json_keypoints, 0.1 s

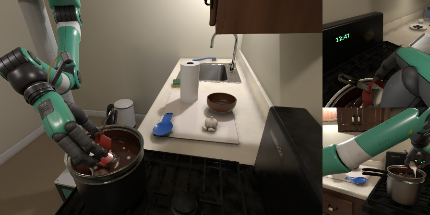R 581 -649 1148, 47 27 -84, 51 -86 0, 48, tips 22 22 153, 30 90 155, 6 91 154. Camera 832 -959 1445, -23 85 -48, 97 24 -5
{"arm": {"points": [524.3, -682.3, 1249.0, 563.4, -619.8, 1148.3, 597.9, -678.8, 1148.3], "thumb": [21.9, 21.6, 153.4], "index": [29.8, 90.1, 154.7], "middle": [5.8, 90.6, 154.5]}}

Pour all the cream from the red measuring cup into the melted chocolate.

{"arm": {"points": [507.6, -691.1, 1241.0, 562.5, -628.6, 1150.6, 589.5, -674.6, 1150.8], "thumb": [21.8, 33.9, 151.2], "index": [29.6, 83.3, 153.4], "middle": [5.9, 85.9, 153.4]}}
